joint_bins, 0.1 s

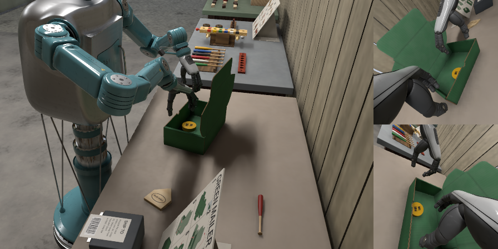R joints 84 33 -97 122 42 -60 56, 417 -19 129, 1 1 -100, 71 70 1, 77, tips 15 1 124, 21 93 125, 4 93 125. L joints 25 40 -26 132 42 -84 15, 410 172 131, -1 1 -100, -82 57 1, 40, tips 15 -19 124, 21 -75 126, 4 -74 125. Torso joints 307. Base. Camera 669 -1133 777, -17 83 -53, 98 22 3

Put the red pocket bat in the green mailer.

125 140 128 141 119 119 142 203 128 128 128 128 128 128 128 128 128 128 128 128 128 128 128 128 106 128 128 128 128 128 128 128 128 128 128 128 128 128
